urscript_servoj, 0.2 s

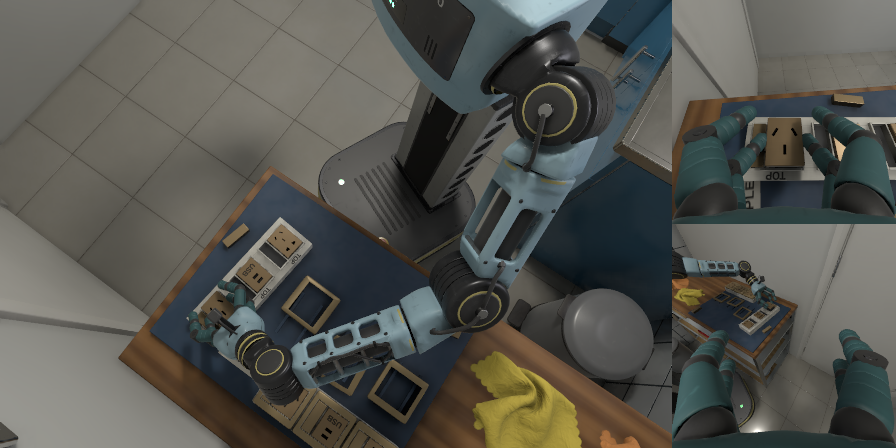R joints -11 43 54 133 -71 94 -121, 359 -299 409, 52 70 -49, 82 -57 5, 112, tips 19 -66 131, 19 66 131, -19 66 131, -19 -66 131. L joints 38 31 -39 59 97 -62 12, 589 154 86, 24 -75 -61, -95 -31 1, 57, tips 19 37 131, 19 -36 131, -19 -26 134, -19 28 135. Torso joints 736. Base. Camera 463 343 987, -15 -23 -96, -86 51 2
servoj([-0.1843, 0.7424, 0.9359, 2.3279, -1.2387, 1.6331, -2.1072]) # right
rq_move(0) # right
set_thumb([0.019, -0.066, 0.131]) # right
set_index([0.019, 0.066, 0.131]) # right
set_middle([-0.019, 0.066, 0.131]) # right
set_ring([-0.019, -0.066, 0.131]) # right
servoj([0.6651, 0.5383, -0.6734, 1.0358, 1.6854, -1.0769, 0.2150]) # left
rq_move(126) # left
set_thumb([0.019, 0.037, 0.131]) # left
set_index([0.019, -0.036, 0.131]) # left
set_middle([-0.019, -0.026, 0.134]) # left
set_ring([-0.019, 0.028, 0.135]) # left
set_torso([0.736])
set_base([0.000, 0.000, 0.0000])

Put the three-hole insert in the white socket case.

servoj([-0.1837, 0.7441, 0.9329, 2.3265, -1.2399, 1.6312, -2.1072]) # right
servoj([0.6674, 0.5292, -0.6742, 1.0150, 1.6847, -1.0768, 0.2018]) # left
rq_move(125) # left
set_thumb([0.019, 0.036, 0.131]) # left
set_index([0.019, -0.037, 0.131]) # left
set_middle([-0.019, -0.012, 0.132]) # left
set_ring([-0.019, 0.013, 0.132]) # left
set_base([0.000, 0.000, 0.0001])
